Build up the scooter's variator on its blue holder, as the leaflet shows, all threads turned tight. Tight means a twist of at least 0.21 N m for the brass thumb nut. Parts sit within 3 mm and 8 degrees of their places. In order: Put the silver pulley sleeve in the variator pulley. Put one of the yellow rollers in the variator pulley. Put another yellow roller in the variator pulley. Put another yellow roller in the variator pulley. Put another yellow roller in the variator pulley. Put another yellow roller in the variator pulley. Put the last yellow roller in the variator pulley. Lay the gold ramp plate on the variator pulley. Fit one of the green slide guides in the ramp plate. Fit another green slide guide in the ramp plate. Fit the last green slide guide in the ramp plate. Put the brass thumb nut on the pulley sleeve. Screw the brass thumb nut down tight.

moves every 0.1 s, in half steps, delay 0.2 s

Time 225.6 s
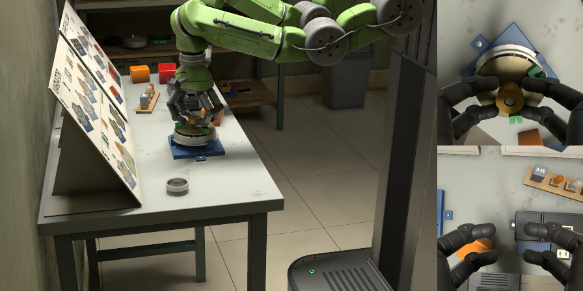C524 R479625647467594491474500597030t518477631i518523631m482523631r482477631e565598679 L484641589500600500411500545024t519520631i518480630m482479631r482520631e560592590

L502498501500396500500t500496500m500505500r500495500
L502500501500434500500t500496500i500505500m500505500r500495500
L502498501500472500500t500497500i500505500m500505500r500495500
Lt500497500i500505500m500505500r500495500
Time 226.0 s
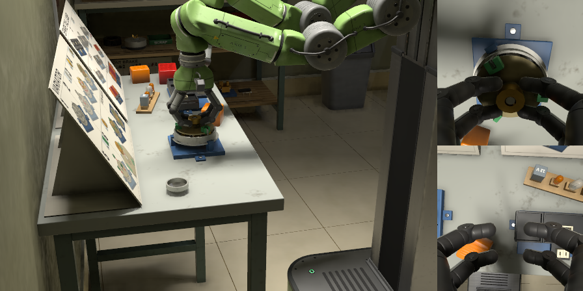C524 R479625647467594491474500597030t518477631i518523631m482523631r482477631e565598679 L484641589500600500404500473016t519516631i518484630m482484631r482516631e559594590

Lt500497500i500499500m500505500r500495500
L502498501500506500500t500498498i500504498m500504498r500496498
L502500501500532500500t500493494i500513492m500512492r500488492
L503500499500558500500t500490493i500518489m500516489r500484489
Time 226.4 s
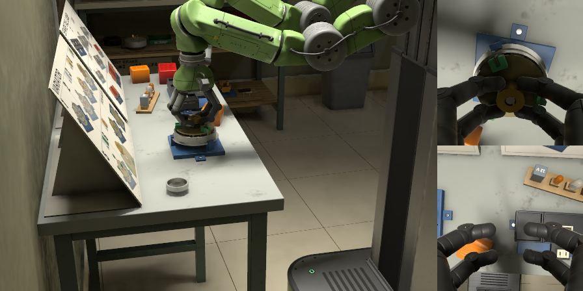C524 R479625647467594491474500597030t518477631i518523631m482523631r482477631e565598679 L484641589500600500405500467012t519514631i518486631m482488631r482512631e559594590

L503498499499572502500m500514491r500486491
L501496498499574502500t500489495i500518490m500512494r500487493
L501494498500576500500t500488493i500520488m500514492r500485491
L500496500500576500500t500487492i500522486m500515491r500484490
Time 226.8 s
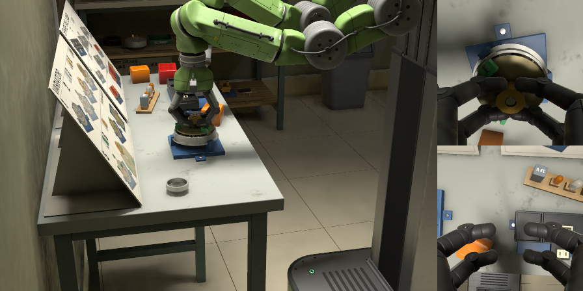C524 R479626647467594491474500597030t518477631i518523631m482523631r482477631e565598679 L484642589500600500400500507007t519512629i518489629m482494628r482507628e560594590

L500496500502576501500t499487491i500523485m500516489r500483489
L500496500502576501500
L500496500500574500500i500522485m500517487r500482487
L502496501500574500500
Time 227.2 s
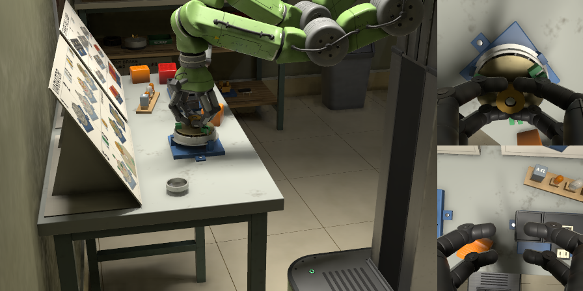C524 R479625647467594491474500597030t518477631i518523631m482523631r482477631e565598679 L484642589500600500418500557005t518511629i518490629m482494628r482506628e560592590

L502496501500576500500
L502496501500576500500
L502496501500576500500
L502496501502574501500
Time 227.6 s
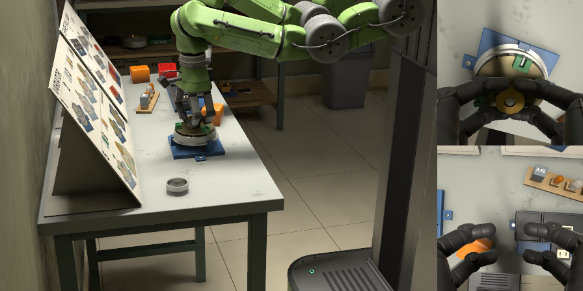C524 R479626647467594491474500597030t518477631i518523631m482523631r482477631e565598679 L484642589500600500459500591004t518511629i518491629m482494628r482506628e560590590

L500496500502574501500
L500496500500574500500
L500496500500576500500
L502496501500570500500
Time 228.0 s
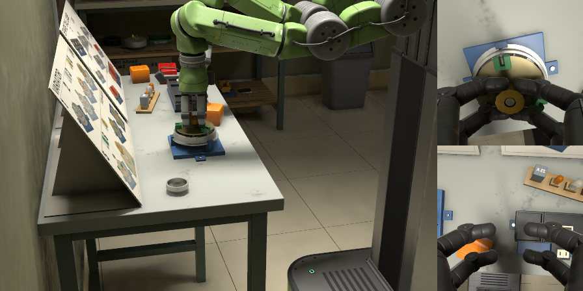C524 R479625647467594491474500597030t518477631i518523631m482523631r482477631e565598679 L484642589500600500511500599004t518511629i518491629m482494628r482506628e561588590

L502496501500546500500
Lt501489493i500519488m500515489r500484489
Lt501491495i500516491m500512492r500487492
Lt501490493i500518489m500514490r500485490
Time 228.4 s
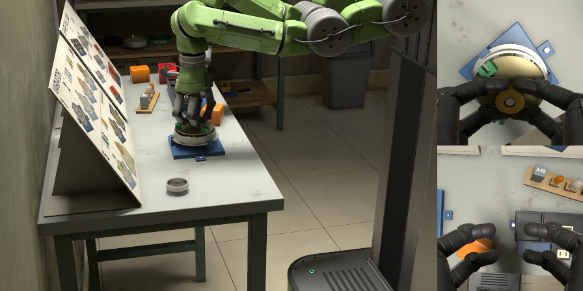C524 R479626647468594491474500597030t518477631i518523631m482523631r482477631e565598679 L484642589500600500549500587004t518511629i518491629m482494628r482506628e561586590

Lt500488492i500520486m500516488r500483488
Lt499489492i500519487m500515489r500484488
L501496503t499490493r500484489
Lt500494496i500512492m500508494r500491493
Lt500503500i500499498m500495499r500504499
Lt500509501i500490501m500486502r500513502
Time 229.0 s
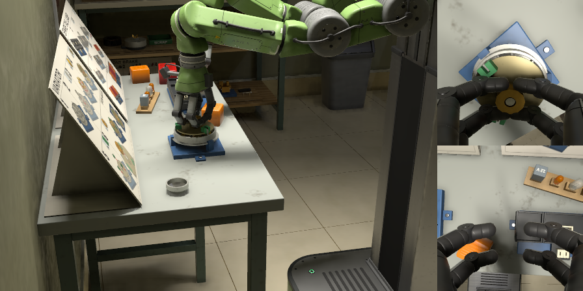C524 R479625647467594491474500597030t518477631i518523631m482523631r482477631e565598679 L484642589500600500549500587004t518510629i518491629m482495628r482506628e561586590

Lt500510501i500489501m500485502r500514502
Lt500509501i500490502m500485503r500514503
Lt500503501i500495501m500493502
Li500499501m500498501r500502501
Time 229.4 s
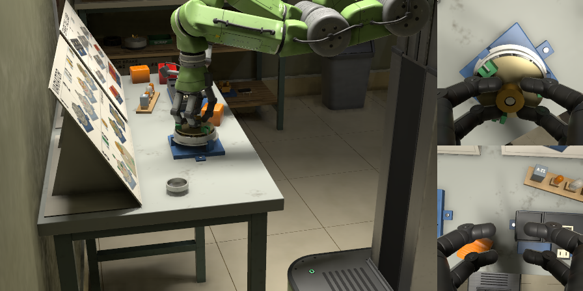C524 R479625647467594491474500597030t518477631i518523631m482523631r482477631e565598679 L484641589500600500549500587022t519519630i518481630m482482630r482518630e561586590

L503500499t500499500m500501500r500499500
Li500501500m500502500r500498500
hold
hold
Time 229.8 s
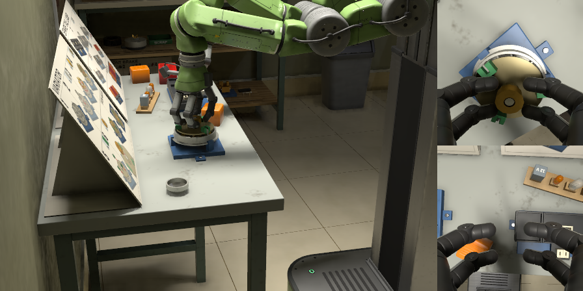C524 R479626647467594491474500597030t518477631i518523631m482523631r482477631e565598679 L484642589500600500549500587026t519521631i518479631m482478631r482522631e561586590

L502498501500456500500
L502498501500412500500
L502498501499392502500
L502500501500390500500
L502500501500388500500
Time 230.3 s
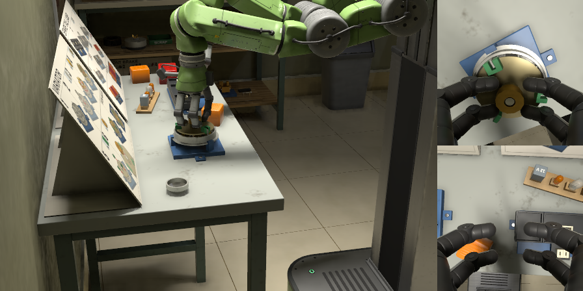C524 R479625647467594491474500597030t518477631i518523631m482523631r482477631e565598679 L484642589500600500521500598025t519521631i518480631m482480631r482521631e560587590

L503498499500388500500
L502498501500390500500
L502498501500388500500
L502498501500390500500
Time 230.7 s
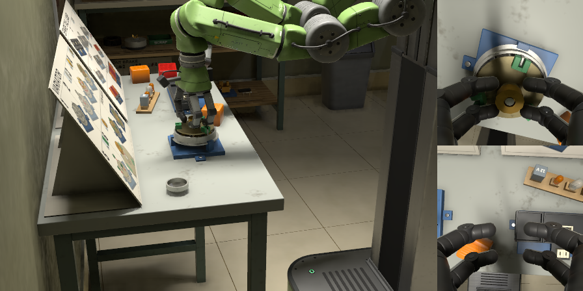C524 R479625647467594491474500597030t518477631i518523631m482523631r482477631e565598679 L484642589500600500446500584025t519521631i518480631m482480631r482520631e560590590

L503500499500388500500t500498500i500503500m500503500r500497500
L503500499498388499500t500496500i500505500m500505500r500495500
L502498501498396499500t500496500i500505500m500505500r500495500
L502498501500434500500t500496500i500505500m500505500r500495500
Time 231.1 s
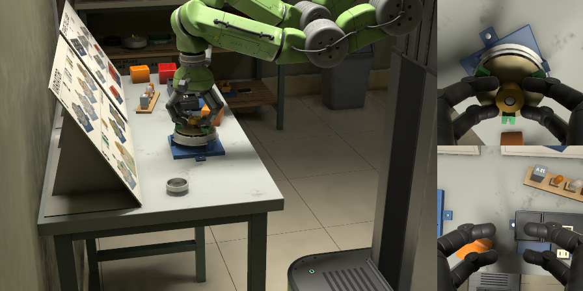C524 R479625647467594491474500597030t518477631i518523631m482523631r482477631e565598679 L484642589500600500402500520024t519520631i518480631m482480631r482520631e560593590

L502498501500474500500t500497500i500505500m500505500r500495500
Lt500497500i500505500m500505500r500495500
L502498501500500500500t500497500i500502500m500505500r500495500
L502500501500506500500t500496500i500499500m500506500r500500499
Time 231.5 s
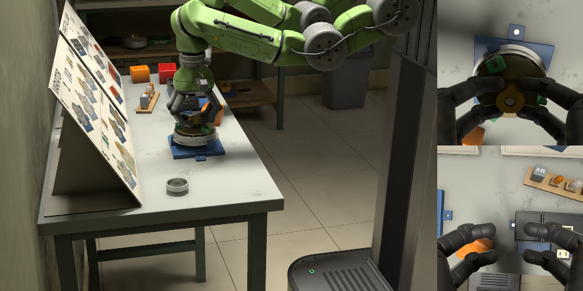C524 R479626647467594491474500597030t518477631i518523631m482523631r482477631e565598679 L484642589500600500404500471013t519515631i518486631m482486631r482514631e559594590

L502500501500530500500t500496499m500506499
L502500501500556500500t500495499i500500499m500506499
L502500501500570500500t500495500m500506499
L502498501500574500500
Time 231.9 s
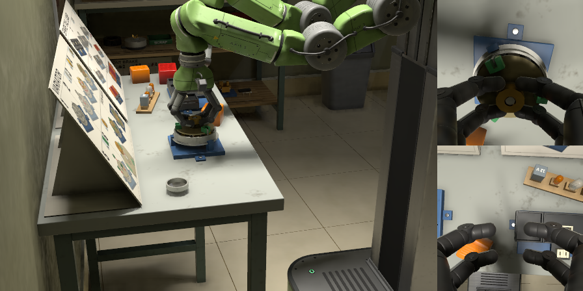C524 R479625647467594491474500597030t518477631i518523631m482523631r482477631e565598679 L484642589500600500402500478010t519512631i518486631m482490632r482513631e559594590

L502500501500576500500t500495499
L502500501500574500500t500494499
L503500499500574500500
L503502499500574500500t499497496i500505497m500508495r500496498
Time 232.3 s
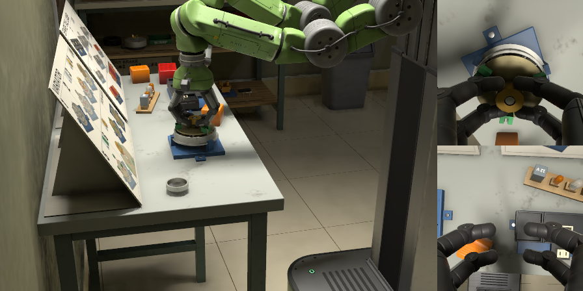C524 R479625647467594491474500597030t518477631i518523631m482523631r482477631e565598679 L484642589500600500404500529008t519510632i518486631m482491633r482513630e560592590

L503502499500574500500t499491492i500514492m500517489r500487493
L503500499500574500500t499486488i500522486m500524481r500480487
L502500501502574501500t500484488i500522485m500525480r500480486
L502498501502574501500i500520486m500524481r500481487
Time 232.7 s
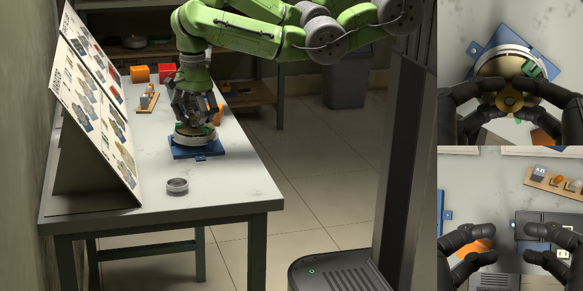C524 R479625647467594491474500597030t518477631i518523631m482523631r482477631e565598679 L484642589500600500432500573005t519509631i518488630m482492632r482511629e560591590

L502496501500574500500t500485490i500519487m500523483r500482488
L500496500500574500500
L499496502500574500500
L501496503500574500500
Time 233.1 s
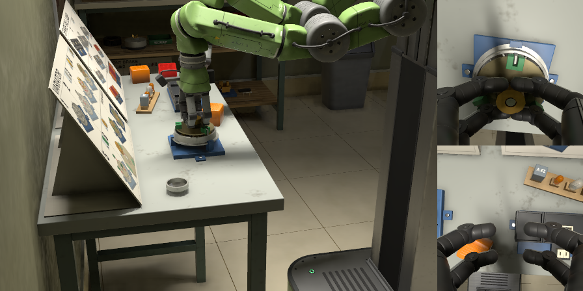C524 R479625647467594491474500597030t518477631i518523631m482523631r482477631e565598679 L484642589500600500478500598001t519507630i518490628m482495630r482508628e561589590

L501496503500574500500
L501496503500570500500
L501496503500544500500
L501496503500518500500
